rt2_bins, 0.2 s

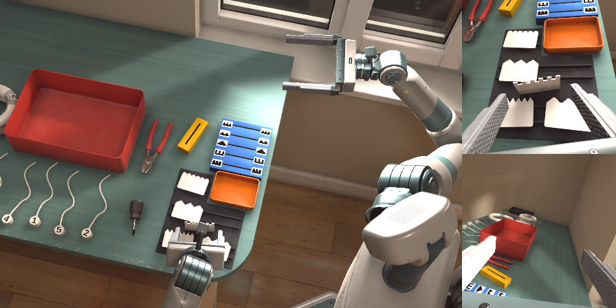R 436 -504 254, 96 28 -7, 28 -95 11, 128. L 494 -59 59, 23 -63 -74, -95 -32 -2, 94. Camera 229 517 1561, 16 -47 -87, -93 -37 3

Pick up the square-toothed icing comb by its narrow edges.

0 128 128 128 128 128 128 0 130 123 122 130 129 130 80
